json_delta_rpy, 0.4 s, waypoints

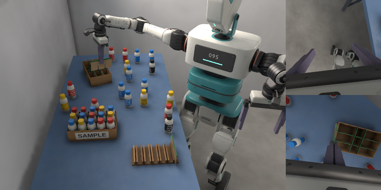R 265 -642 180, 6 -2 -100, -45 -89 0, 2. L 360 300 213, 0 0 -100, 42 -91 0, 128. Base. Camera 1226 332 919, -66 -46 -60, -57 82 0

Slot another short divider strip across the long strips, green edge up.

{"right": {"position": {"x": -22.0, "y": -51.8, "z": -30.7}, "rotation": {"roll": -0.5, "pitch": -0.2, "yaw": -5.5}, "grip": 0.00}, "left": {"position": {"x": -0.1, "y": 0.0, "z": 0.2}}}
